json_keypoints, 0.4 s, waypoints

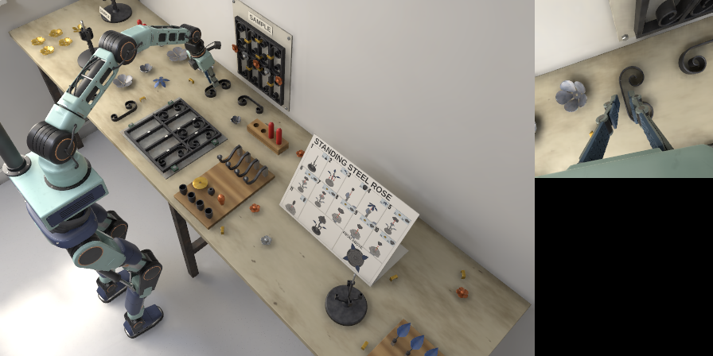R 743 158 35, 27 -2 -96, -5 -100 0, 22. Base. Camera -162 -1185 1468, 40 45 -80, 74 -67 0
{"arm": {"points": [710.4, 160.4, 150.4, 743.8, 179.5, 34.8, 741.8, 137.5, 35.0]}, "base": [0.0, 0.0, 0.000]}

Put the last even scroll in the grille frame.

{"arm": {"points": [709.5, 159.9, 146.5, 742.4, 168.0, 30.9, 741.4, 148.0, 31.0]}, "base": [0.0, -0.2, 0.000]}
